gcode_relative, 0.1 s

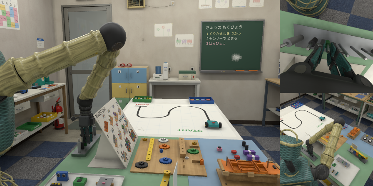R 539 -97 799, 0 0 -100, 79 61 0, 17. Base. Camera -64 -1298 1309, 63 76 -18, 77 -64 -1

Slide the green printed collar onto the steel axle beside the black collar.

G91 G1 X0.0 Y0.0 Z0.0 A0.0 B0.0 C0.0 S26.9
